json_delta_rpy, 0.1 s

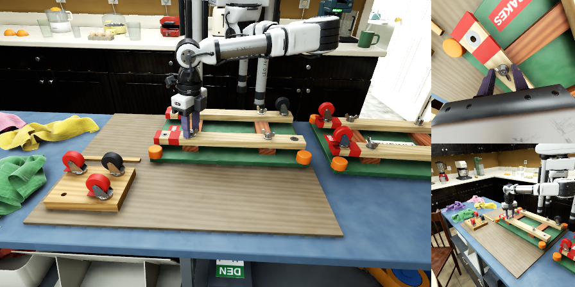R 573 -247 883, 1 0 -100, -74 68 -1, 35. Base. Camera 1240 -329 1263, -82 19 -54, 22 98 2

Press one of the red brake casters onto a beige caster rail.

{"arm": {"position": {"x": 0.0, "y": 0.0, "z": 7.8}}}
